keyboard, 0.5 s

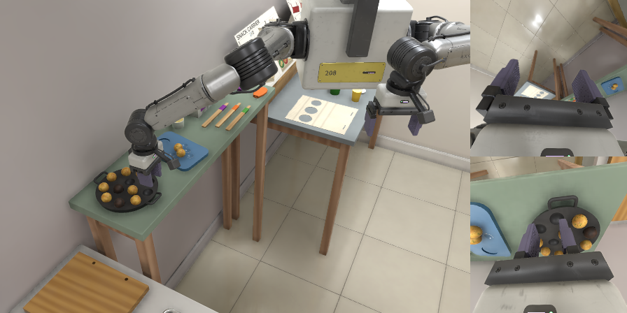R -243 792 878, 1 100 1, -40 1 -92, 36. L 363 563 794, 0 100 0, -100 0 -2, 94. Base. Camera 1793, 0 63 77, 100 0 0

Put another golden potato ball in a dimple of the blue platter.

R> a23 f11 s46 q3
